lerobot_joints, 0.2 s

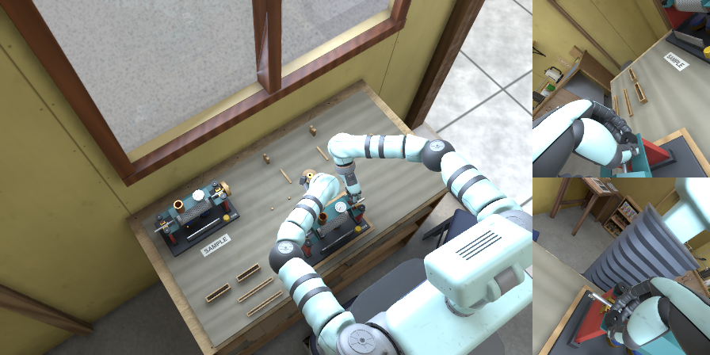R joints 70 28 -83 56 151 -113 -92, 441 -128 149, 0 0 -100, -97 23 0, 12, tips 9 27 104, 21 53 105, 5 51 104. L joints 72 15 -84 65 128 -142 -132, 441 86 149, 0 1 -100, 30 -95 -1, 12, tips 17 -27 104, 20 -54 105, 5 -50 104. Torso joints 386. Base. Camera 50 435 1609, 37 -22 -90, -56 -83 -3
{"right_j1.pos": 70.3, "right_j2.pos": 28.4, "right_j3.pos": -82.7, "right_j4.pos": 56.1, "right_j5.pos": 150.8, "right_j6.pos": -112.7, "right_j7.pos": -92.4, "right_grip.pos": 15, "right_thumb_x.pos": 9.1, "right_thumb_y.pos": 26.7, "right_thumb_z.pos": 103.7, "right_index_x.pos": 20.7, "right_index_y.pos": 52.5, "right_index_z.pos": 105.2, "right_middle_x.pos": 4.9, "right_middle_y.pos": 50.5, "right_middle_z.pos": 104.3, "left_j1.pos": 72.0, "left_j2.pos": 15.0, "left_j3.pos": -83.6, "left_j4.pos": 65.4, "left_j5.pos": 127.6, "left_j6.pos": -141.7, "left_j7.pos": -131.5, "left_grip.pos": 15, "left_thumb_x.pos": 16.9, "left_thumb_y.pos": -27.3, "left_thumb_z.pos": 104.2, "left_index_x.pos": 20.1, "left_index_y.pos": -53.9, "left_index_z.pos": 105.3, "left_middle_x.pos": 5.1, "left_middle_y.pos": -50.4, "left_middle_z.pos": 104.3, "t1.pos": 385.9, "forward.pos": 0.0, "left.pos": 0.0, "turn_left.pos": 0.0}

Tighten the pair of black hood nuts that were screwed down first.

{"right_j1.pos": 70.5, "right_j2.pos": 28.3, "right_j3.pos": -82.8, "right_j4.pos": 56.3, "right_j5.pos": 150.6, "right_j6.pos": -113.5, "right_j7.pos": -93.2, "right_grip.pos": 14, "right_thumb_x.pos": 8.6, "right_thumb_y.pos": 26.2, "right_thumb_z.pos": 103.7, "right_index_x.pos": 20.9, "right_index_y.pos": 53.4, "right_index_z.pos": 105.2, "right_middle_x.pos": 6.0, "right_middle_y.pos": 51.1, "right_middle_z.pos": 104.3, "left_j1.pos": 72.1, "left_j2.pos": 15.2, "left_j3.pos": -83.6, "left_j4.pos": 64.7, "left_j5.pos": 128.2, "left_j6.pos": -141.3, "left_j7.pos": -130.8, "left_grip.pos": 15, "left_thumb_x.pos": 16.9, "left_thumb_y.pos": -26.2, "left_thumb_z.pos": 104.2, "left_index_x.pos": 19.7, "left_index_y.pos": -54.9, "left_index_z.pos": 105.2, "left_middle_x.pos": 5.1, "left_middle_y.pos": -51.4, "left_middle_z.pos": 104.3, "t1.pos": 386.0, "forward.pos": 0.0, "left.pos": -0.1, "turn_left.pos": 0.0}
